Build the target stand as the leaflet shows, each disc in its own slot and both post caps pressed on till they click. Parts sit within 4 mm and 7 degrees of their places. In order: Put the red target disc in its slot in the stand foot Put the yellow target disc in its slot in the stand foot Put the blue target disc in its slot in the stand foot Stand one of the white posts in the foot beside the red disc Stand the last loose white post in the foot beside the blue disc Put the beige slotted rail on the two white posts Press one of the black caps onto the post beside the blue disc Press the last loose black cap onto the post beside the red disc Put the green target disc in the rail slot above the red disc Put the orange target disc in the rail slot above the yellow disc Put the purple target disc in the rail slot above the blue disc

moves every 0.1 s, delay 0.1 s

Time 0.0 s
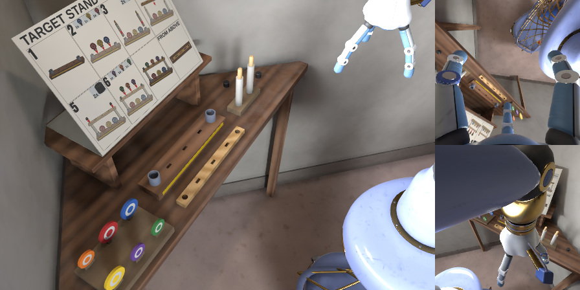C549 R583624418499600501488501401142t500418647i571541647m429541647e638557358

hold
B503499500
B510497500
B520495500
B529493500
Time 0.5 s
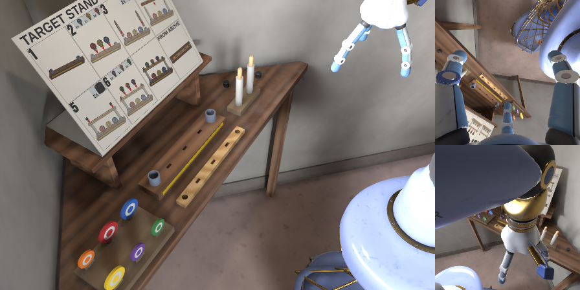C549 R580624419499600501488501401142t500418647i571541647m429541647e636557359

B536491500
B541490500
B543489500
B543489500
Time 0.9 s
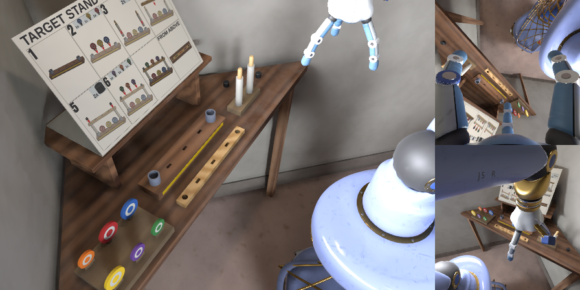C549 R564624425499600501488501401142t500418647i571541647m429541647e622557364

B541490499
B535492499
B528493500
B519495500
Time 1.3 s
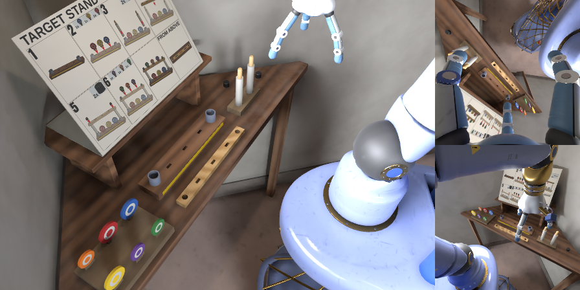C549 R547624431500600501488500401142t500418647i571541647m429541647e605557371

B510498500
hold
hold
hold
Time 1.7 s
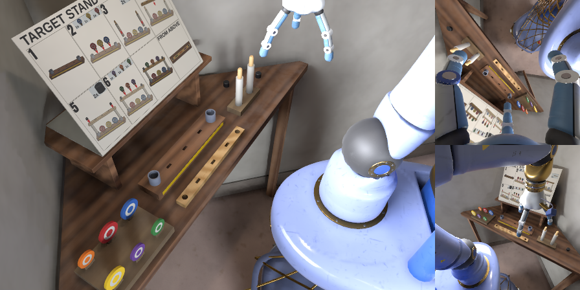C549 R544624432500600501488501401142t500418647i571541647m429541647e599557373

hold
hold
hold
R490505493500505500500t500502500i499499500m501499500
R479510485500511500500t500507500i494497500m506497500
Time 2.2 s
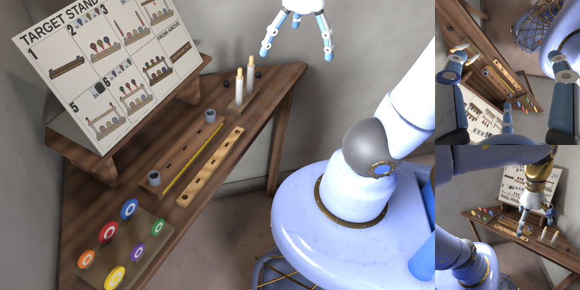C549 R544624432500600501488501401142t500418647i571541647m429541647e600557372

R471513480500515500500t500512500i490494500m510494500
R467515476500517500500t500511500i490495500m510495500
R465516474500518500500t500509500i491495500m509495500
R465516474500519501500t500506500i491495500m509495500
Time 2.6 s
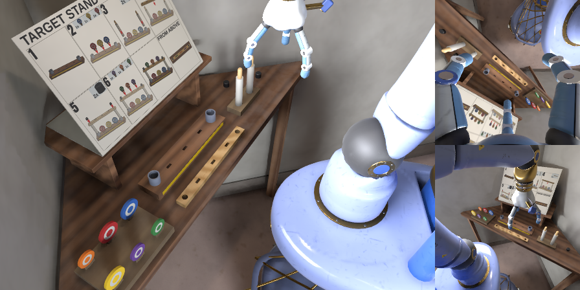C549 R532629424500600501467501406126t500429647i561535647m439535647e593555371

R465517475500519501500t500505500i491494500m509495500
R464517475500518501500t500505500i491495500m509495500
R464516474499518501500t500506500i491495500m509495500
R464516474499519501500t500507500i491495500m509494500
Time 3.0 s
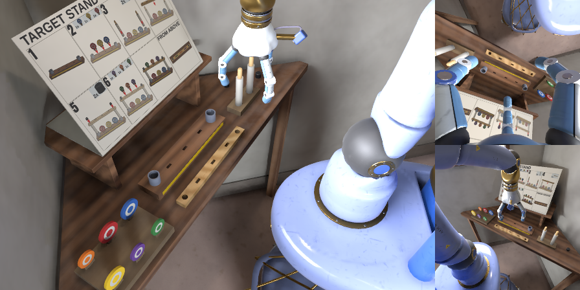C549 R517637412500600501442501419105t500437647i551529647m449530647e583553370

R464517474500519501500t500508500i490494500m509494500
R464517475500518501500t500508500i490494500m510494500
R464516474500518501500t500508500i490494500m510494500
R464516474500519501500t500508500i490494500m511494500
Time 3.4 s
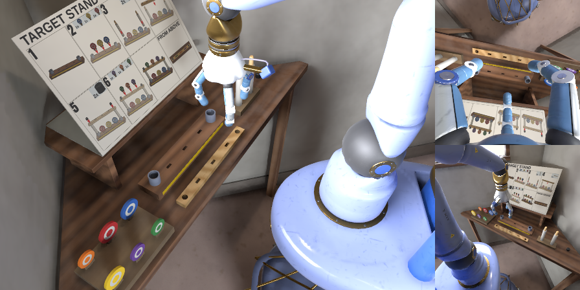C549 R503644402501600501423501436086t500444647i542524647m458524647e569552368

R464516475500519501500t500508500i489494500m511494500
R464516475500518501500t500511500i489494500m511494500
R463517474500518501500t500512499i489493499m512494499
R464517474500519501500t500513499i489494499m511494499
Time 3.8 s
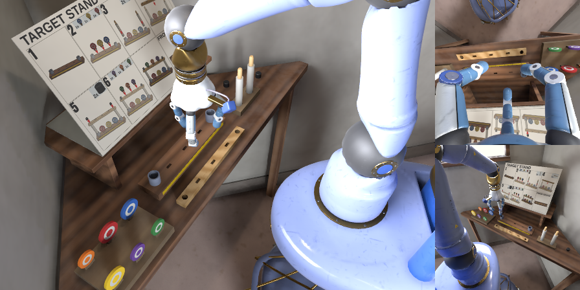C549 R485652389501600501407501464058t500456647i529517647m471516647e555554365

R463516474500519502500t500513500i495497500m505497500
R463516475500519502500t500512500i496498500m504497500
R464516475500518501500t500511500i498499500
R464516475500518501500t500503499i493496498m507496498
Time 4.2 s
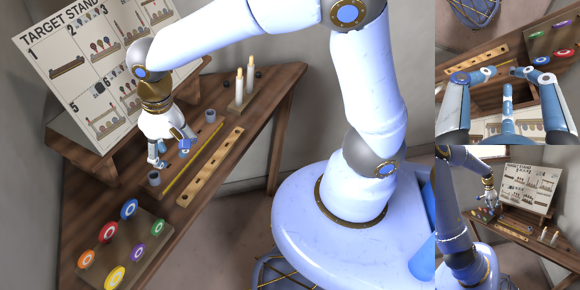C549 R470659377501600501400501492034t500472647i520512647m480512647e539559360

R463516475500519502500t500511495i482490491m518490491e469520482
R463517474500518502500t500503500i500500501m500501500e470522481
R462518473500516501500t500508497i493496496m507496496e469525482
R460519472500515501500t500496503i509505505m490505505
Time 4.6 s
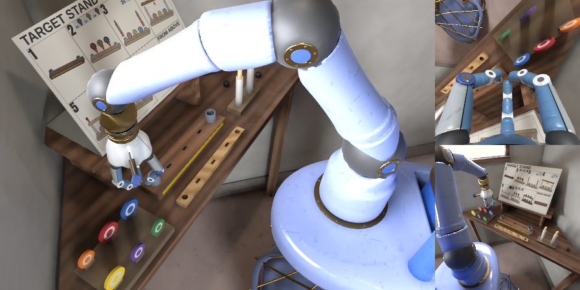C549 R454667365501600501402501520009t500482644i508505642m492505642e525568352

R462520474500516502500t500498502i506503502
R468519478500517502500m493504503
R478517485499514501500
R488515492499509501500m499501500
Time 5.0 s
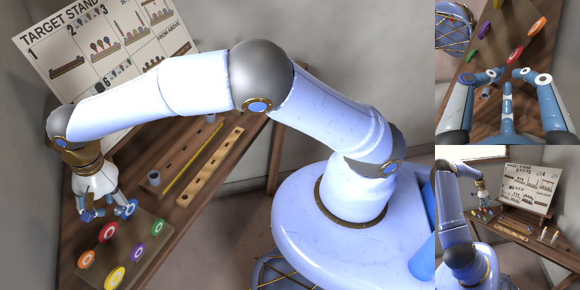C549 R439676354501600501410501544023t500480647i516509646m483509646e512581345

R495508497500505502500
hold
hold
hold
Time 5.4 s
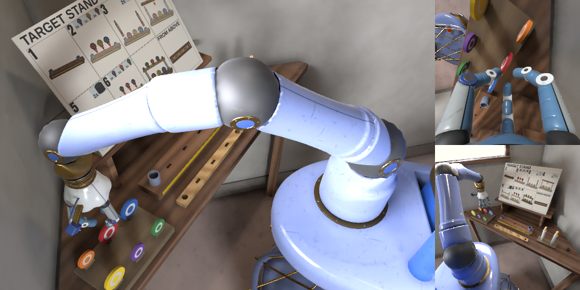C549 R435680351500600500415500552024t500480647i517510646m483510646e510585344

hold
hold
R500506499
R500513498
R500517498
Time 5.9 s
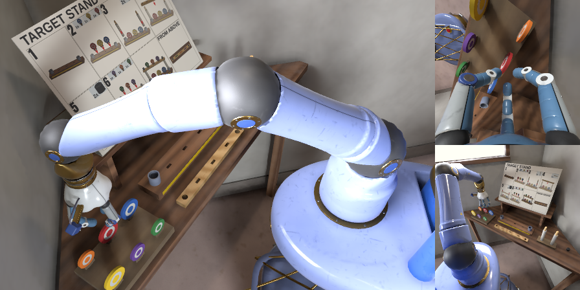C549 R435681351500600500415500552024t500480647i517510646m483510646e509585344

R500518498t500503500i498499500m502499500
R500517498t500505500i496498500m504498500
R501514498t500505500
R501508498t500505500i496498500m504498500
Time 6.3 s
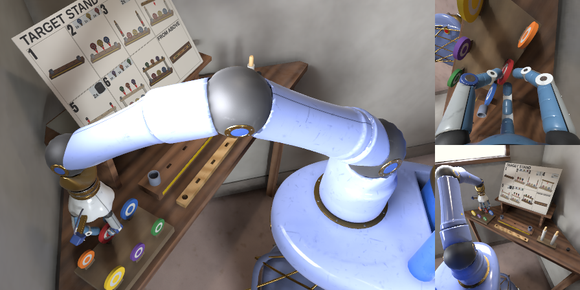C549 R435689350500600500415500552021t500482647i516509646m484509646e507589343

Rt500505500i496498500m504497500
Rt500505500i496498500m504497500
Ri496497500m504497500
Rt500502499i499499499m501499499
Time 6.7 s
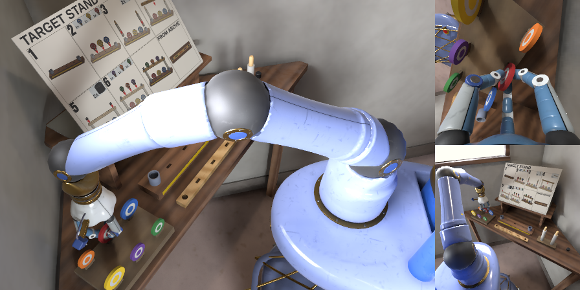C549 R436691350500600500415500552011t500487647i512507647m488507647e507589343

Rt500513493i486491491m514491491
Rt500523485i474484479m526484479
Rt500530479i468480471m532480470
Rt500529479i474481475m527481474
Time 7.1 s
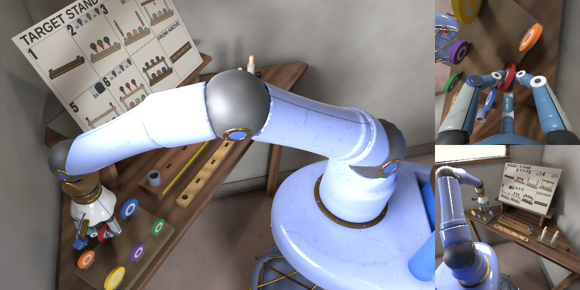C549 R436691349500600500415500552002t500489646i506506644m494506644e507589343

hold
Rt500528480i473482473m528481473
hold
R499499501t500528481
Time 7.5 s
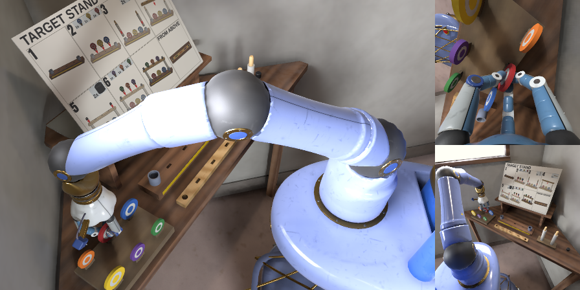C549 R436691349500600500415500552001t500490646i505506643m495506644e507589343

hold
hold
R500500501500501500500
hold
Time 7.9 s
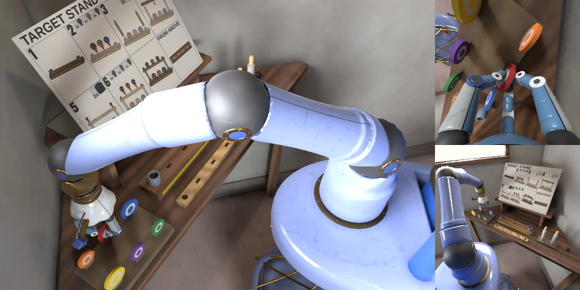C549 R436691350500600500415500552001t500490646i505506643m495506644e507589343

R499500500500500500500
R499495500
R500488500
R500480500
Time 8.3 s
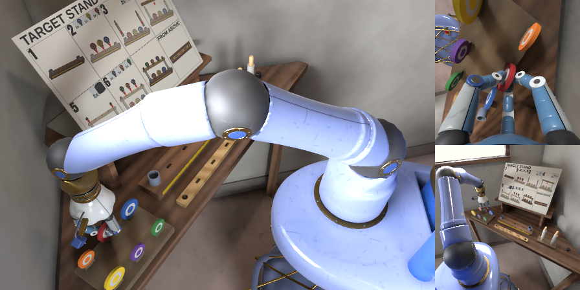C549 R435689350500600500415501553001t500490646i505506643m495506644e507589343

R500475501
R502468505i473481474
R506459511m528481473
R512461521
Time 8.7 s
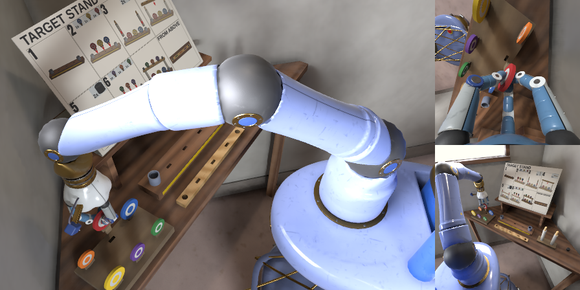C549 R436677351500600500415500553001t500490646i505506643m495506644e510584344

R519472532
R523486540
R524497543
R525505544e509490514
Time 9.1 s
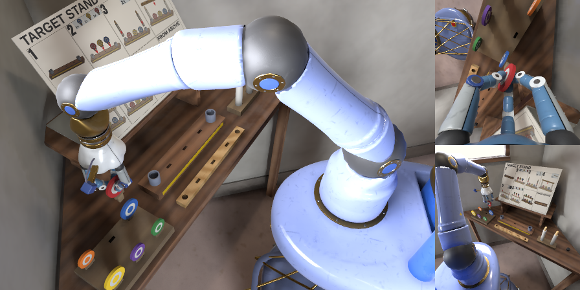C549 R444666366499600500415500553001t500490646i505506643m495506644e518574350

R526508545e507492514
R525509543
R525510543500499499500
R524513542
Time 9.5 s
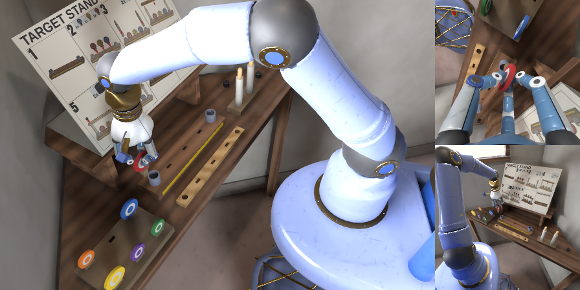C549 R455670386500600500415500552001t500490646i505506643m495506644e522570358

R523517541
R518520532
R510522518
R504519507
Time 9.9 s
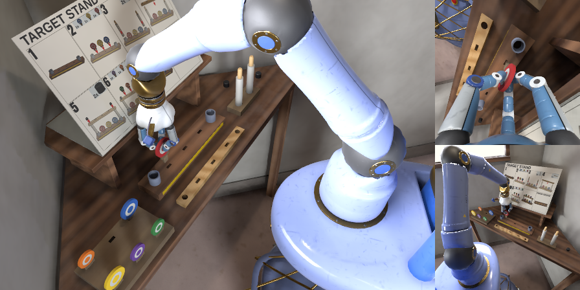C549 R464678402500600499414501552001t500490646i505506643m495506644e521570366

R501510502
R501504500
hold
hold
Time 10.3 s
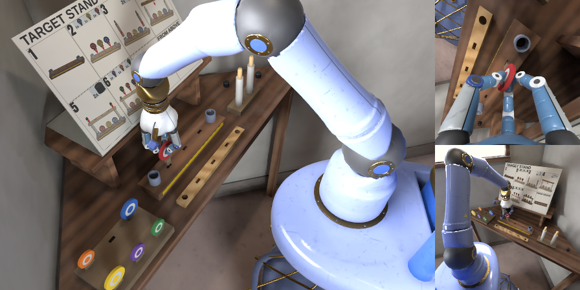C549 R464683403500600500414501552001t500490646i505506643m495506644e519572367

hold
R500500500
R499501501500499500500
R499502502
R500503501
R500504500
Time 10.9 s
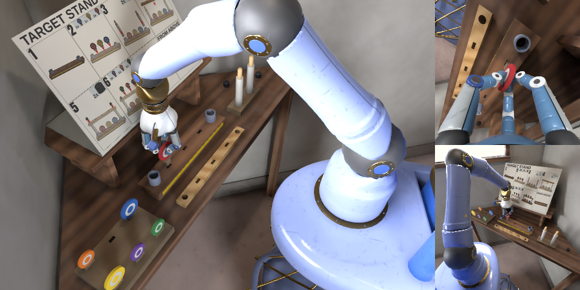C549 R464683403501600500414501551001t500490646i505506643m495506644e518573367

R500504500
R500504501
R500505501
R500505500
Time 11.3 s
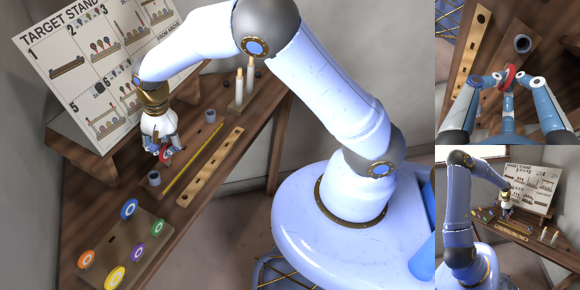C549 R464685403501600500414501551001t500490646i505506643m495506644e517573368

R500504500
R501504500
R500505500
R500505500
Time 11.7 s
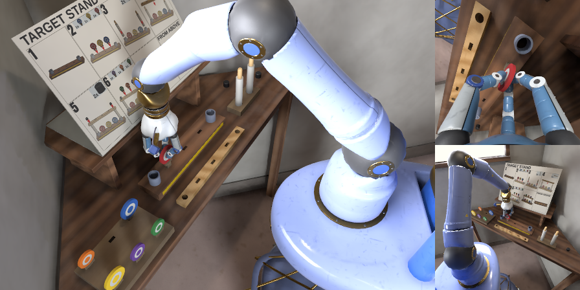C549 R464687404501600500414501551001t500490646i505506643m495506644e517574368

R500504500
R500504500
R500505500
hold
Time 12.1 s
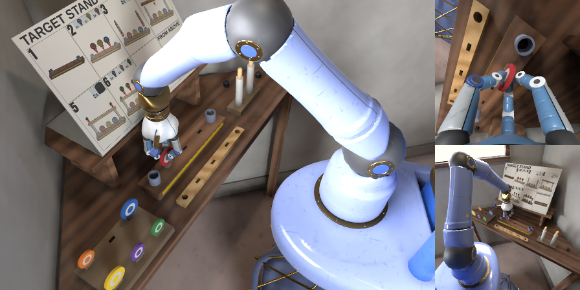C549 R464690404501600500414501551001t500490646i505506643m495506644e515575368

R500501499
hold
R500500500
hold
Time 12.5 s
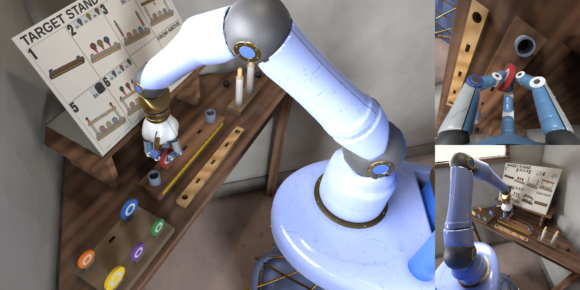C549 R464691403500600500414501551001t500490646i505506643m495506644e515576368

Rt500515492i485490489m516490489
Rt500501500i499500500m501500500
Rt500499500i501500500m499500500
Rt500499500i501501500m499501500
Rt500499499i501500499m499500499
Rt500498499i502501499m498501499
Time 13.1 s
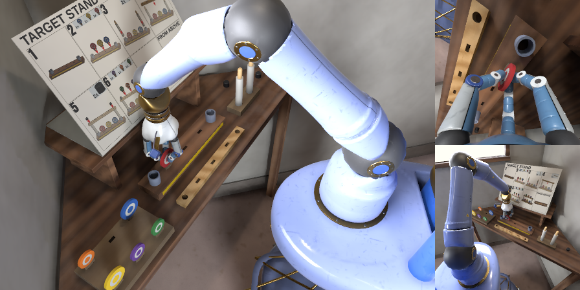C549 R464691403500600500414501551006t500487647i506507644m493507645e515576368

Rt500493500i507502501m493502501
Rt500492500i508502502m492503502
Rt500494500i508502502m493502502
Rt500498500m495501501
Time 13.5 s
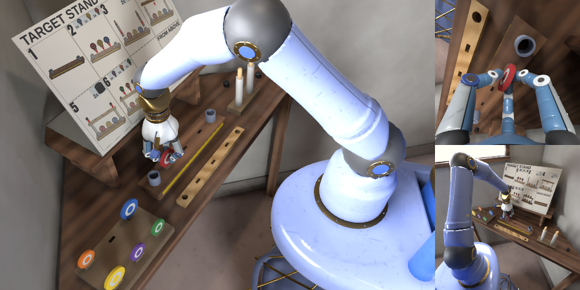C549 R464691403500600500414501551016t500481646i512509645m488509645e515576368

Ri504501501m497501501
hold
hold
hold
R500493500
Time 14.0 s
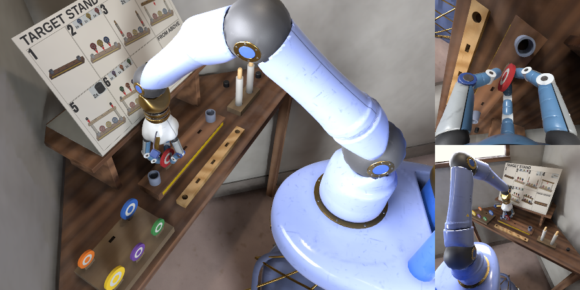C549 R464691403500600500414501551024t500479646i517510646m483510647e515576368

R500482500
R500469497
R498459492
R495460482500500500500
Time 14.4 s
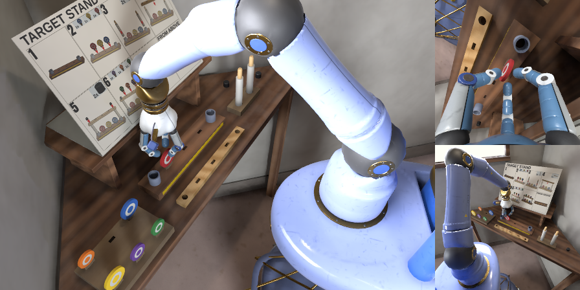C549 R464681402500600500414500551025t500479646i517510646m483510647e519572367

R491470468
R488482457e507495478
R487493453
R486500451
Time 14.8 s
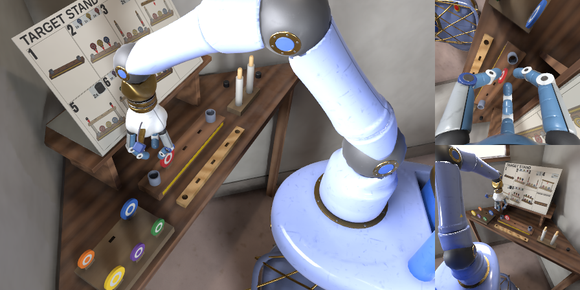C549 R460669387500600500414500551025t500479646i517510646m483510647e525567360

R487503451
R487504451
R487504451
R486504451500501501500
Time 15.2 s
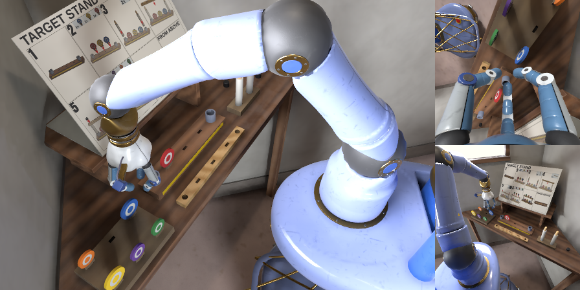C549 R454670365500600500414500551025t500479646i517510646m483510647e524569351

R486504451
R487505451
R487505452
R487508452
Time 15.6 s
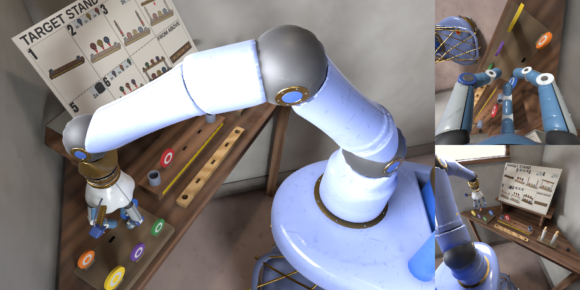C549 R449672343500600500415500552025t500479646i517510646m483510647e522573342

R487512454
R490516463e491519480
R494519477
R497516490
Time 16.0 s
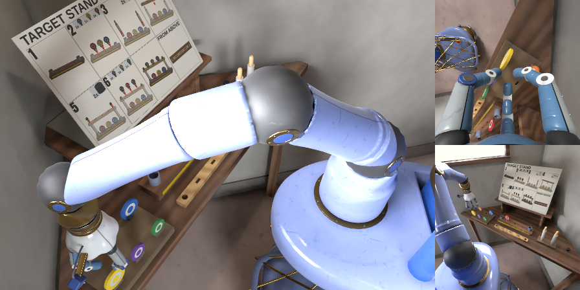C549 R445677326500600500415500552025t500479646i517510646m483510647e518581333

hold
R500501500
hold
hold
R501509500
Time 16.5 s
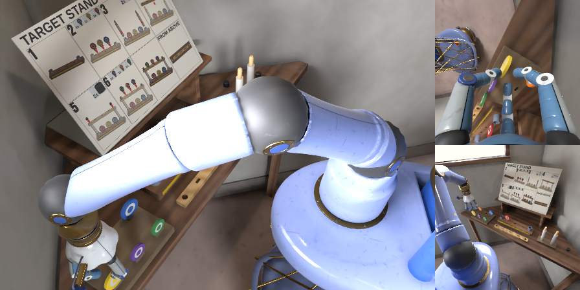C549 R444681323500600500414500552025t500479646i517510646m483510647e517583331

R502518500500501500500t500502500i498499500m502498500
R501521500t500504500i496498500m504497500
R501519500t500504500
R501511499t500504500i496498500m505497500
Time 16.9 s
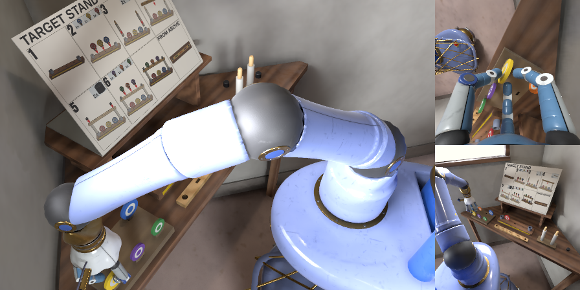C549 R444688323500600500415500553021t500481646i516509646m484509647e515586331

Rt500504500i496498500m505497500
R501500500t500504500i496498500
Rt500504500i496498500m505497500
Rt500499500i496497500m503498500
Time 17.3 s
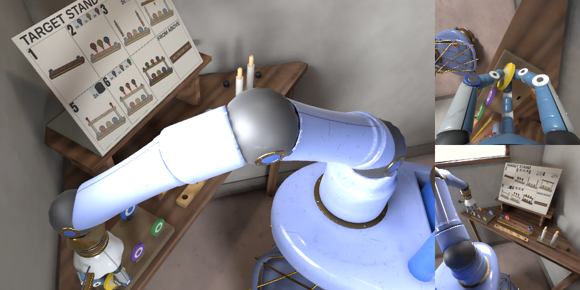C549 R444691323500600500415500553012t500485646i512507646m489506647e514587330

Rt500499500i496497500m500500499
Ri496497500
Ri495497500
Ri498499499m501499500
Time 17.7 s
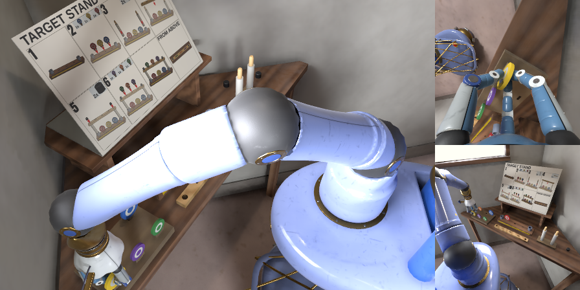C549 R445691323500600500415500553008t500485647i508505647m491506646e514587330

Rt500512494i486491490m515491492
R500499500t500523486i475484477m527484479
R500492500t500530480i469480468m533481469
R500483500i469481469
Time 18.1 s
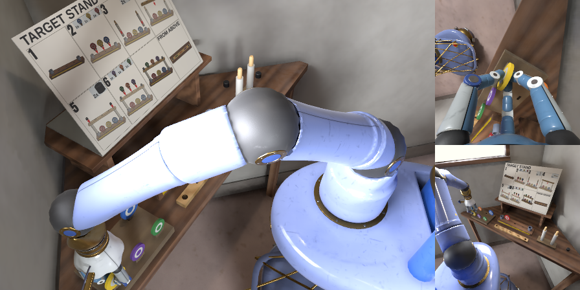C549 R445691323500600500415500553002t500487646i505504645m494504645e514587330

R500475501t500527482
R501469505
R505465517
R510464529
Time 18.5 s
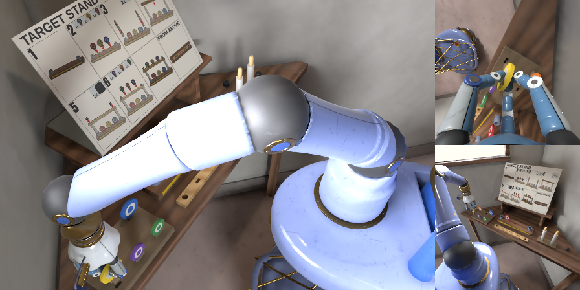C549 R445680324499600500415500553000t500488645i504504645m495504645e518582332

R513472540
R515484547
R516492551500501499500
R517495552
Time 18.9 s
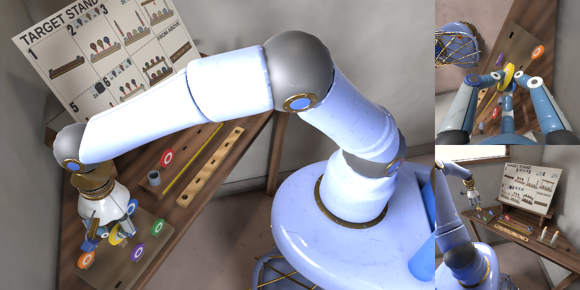C549 R450669340499600500415499553000t500488645i504504645m495504645e524572341

R517497552
R517498552e506491517
R517498552e505493516
R516497551
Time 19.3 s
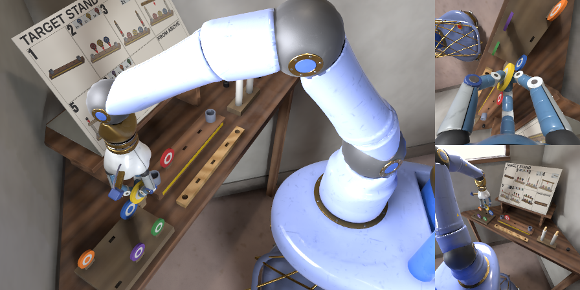C549 R457667364499600499415500553000t500488645i504504645m495504645e528567350

R516497551
R517497552
R517497552
R516499551
